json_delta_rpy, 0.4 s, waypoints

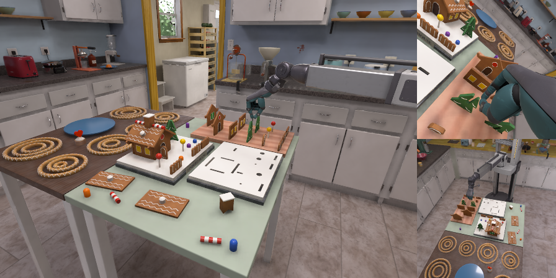R 860 70 112, -1 0 -100, 94 34 -1, 0, tips 16 41 118, 17 54 120, 6 35 83, -9 30 75, -18 32 67. Base. Camera 272 908 452, 66 -63 -41, -69 -73 1

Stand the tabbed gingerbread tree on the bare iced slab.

{"arm": {"position": {"x": 0.3, "y": -0.1, "z": -0.1}, "rotation": {"roll": 0.0, "pitch": -0.1, "yaw": 0.0}, "grip": 0.08, "thumb": {"thumb_x": -1.5, "thumb_y": -12.3, "thumb_z": 4.0}, "index": {"index_x": -1.8, "index_y": 12.0, "index_z": 2.5}, "middle": {"middle_x": -0.1, "middle_y": 1.9, "middle_z": 3.6}, "ring": {"ring_x": -0.1, "ring_y": 0.8, "ring_z": 2.5}, "little": {"little_x": -0.3, "little_y": 0.5, "little_z": 3.7}}}
